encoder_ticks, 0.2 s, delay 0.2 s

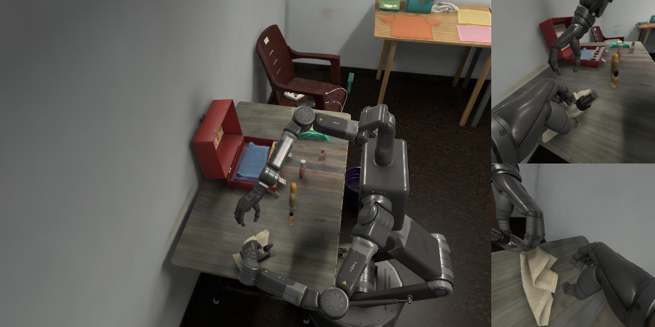R joints 109 3 -114 82 75 -32 60, 530 163 866, -5 21 -98, 79 61 9, 42, tips 15 18 124, 21 76 125, 4 76 125, -13 76 122, -27 78 110. L joints 46 64 -40 87 -56 72 144, 451 288 844, -30 -47 -83, -64 75 -18, 27, tips 8 -26 123, 20 -66 125, 4 -70 126, -13 -69 121, -27 -64 109. Torso joints 214. Base. Camera 248 1167 2257, 19 -68 -71, -97 -23 -4
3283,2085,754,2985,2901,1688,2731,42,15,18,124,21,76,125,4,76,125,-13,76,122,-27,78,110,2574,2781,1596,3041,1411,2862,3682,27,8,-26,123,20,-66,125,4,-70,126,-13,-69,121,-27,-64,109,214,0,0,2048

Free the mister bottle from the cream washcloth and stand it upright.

3283,2085,754,2985,2901,1688,2731,43,15,18,124,21,76,125,4,75,125,-13,76,122,-27,78,110,2575,2791,1588,3012,1441,2852,3789,12,16,-67,105,20,-43,116,4,-55,121,-12,-65,120,-27,-65,109,214,0,0,2048
